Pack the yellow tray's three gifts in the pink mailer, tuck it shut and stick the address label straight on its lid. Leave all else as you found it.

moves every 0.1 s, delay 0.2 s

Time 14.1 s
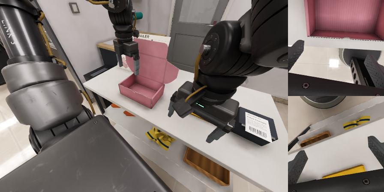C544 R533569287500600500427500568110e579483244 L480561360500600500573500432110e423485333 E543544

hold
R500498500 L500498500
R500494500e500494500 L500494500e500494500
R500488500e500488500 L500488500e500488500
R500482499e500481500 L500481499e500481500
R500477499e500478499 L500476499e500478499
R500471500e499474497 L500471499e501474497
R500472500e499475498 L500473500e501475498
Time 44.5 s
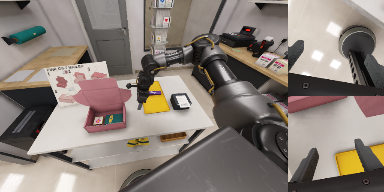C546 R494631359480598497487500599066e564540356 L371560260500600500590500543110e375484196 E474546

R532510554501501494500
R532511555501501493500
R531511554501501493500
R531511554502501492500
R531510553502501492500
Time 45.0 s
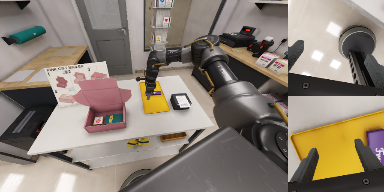C546 R509636386490600498489501599066e563542356 L371561260500600500590500543110e375484196 E474546

R529509550502501492500
R519506534e478514501
R508503514
hold
R500500499
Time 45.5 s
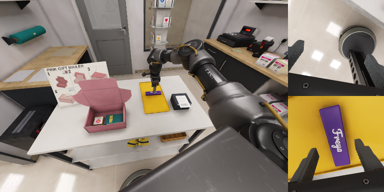C546 R521640405500600499490501600066e553547357 L371560260500600500590500543110e375484196 E474546

hold
R499505500
R499512500
R500519500
R501521500
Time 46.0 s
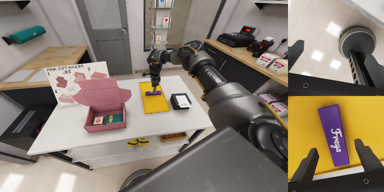C546 R520641405500600500490500600066e553548357 L371560260500600500590500543110e375484196 E474546

R501521500
R500521500
R500517500
hold
R500502500
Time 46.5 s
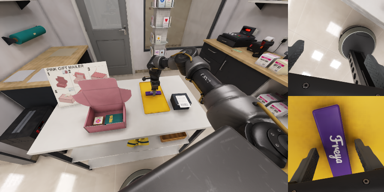C546 R520652405500600500490500600066e551555357 L371560260500600500590500543110e375484196 E474546

hold
R500500499500500500460
R500500500500500500460
R500500500500500500460
R500500500500500500460
R500500500500500500460
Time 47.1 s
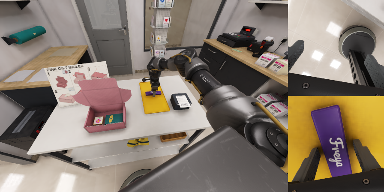C546 R520652405500600500490500600046e551556357 L371560260500600500590500543110e375484196 E474546

R500499500500500500490
R500489498500500500490
R499471496500500500490
R495462484
R490467465
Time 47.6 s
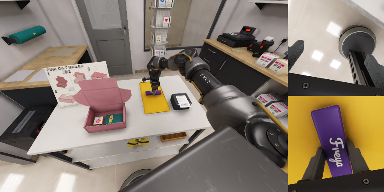C546 R520648404500600500490500600039e553552357 L371560260500600500590500543110e375484196 E474546

R486477449
R483482443
R483483442499499500500
R483484443
R482484442499499500500
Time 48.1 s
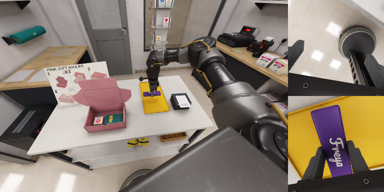C546 R514636382500600501490499599039e564542356 L371560260500600500590500543110e375484196 E474546

R483484442
R481484443499499500500e488482498
R478485444e477476497
R469488450e464480497
R457492460e453490497
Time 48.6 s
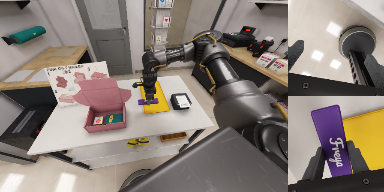C546 R505628354500600501488499599039e560535355 L371560260500600500590500543110e375484196 E474546

R447497473499499500500e444497495
R442500483
R439502489
R438502491500499500500
R439502491
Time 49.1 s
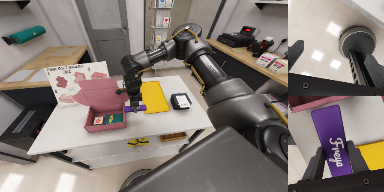C546 R480626341500600500487500599039e535533352 L371560260500600500590500543110e375484196 E474546

R439502491
R439502491
R439502491500499501500
R452501493
R474500497
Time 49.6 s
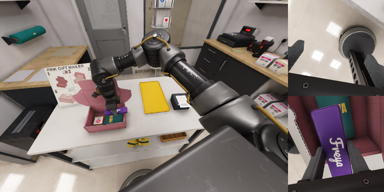C546 R450627337501600499486501599039e507536341 L371560260500600500590500543110e375484196 E474546

R493500500501500501500
hold
hold
hold
hold
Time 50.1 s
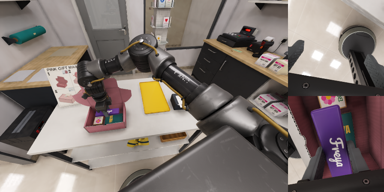C546 R443628336500600500486500599039e501537338 L371560260500600500590500543110e375484196 E474546

R500516502
R500532504
R500542505
R499539506
R500531503
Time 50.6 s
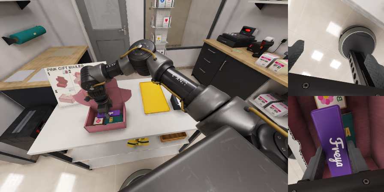C546 R443637338500600500486500599039e499544338 L371560260500600500590500543110e375484196 E474546

R500521500
R500510499
R500503500500500500515
hold
hold
